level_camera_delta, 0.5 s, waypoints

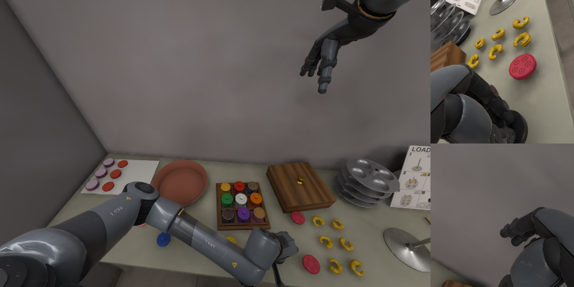R 259 146 412, 0 100 0, 14 0 99, 96, tips 17 -13 122, 29 106 123, 6 107 125, -18 107 121. L 225 659 141, 0 100 0, -93 0 -36, 6, tips 16 -36 123, 24 -56 124, 6 -60 124, -13 -41 58. Base. Camera 725, 0 67 74, 100 0 0

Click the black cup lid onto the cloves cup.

R500500500 L426459565500500500494t503477491i499510495m500511495r500499498 B500500500
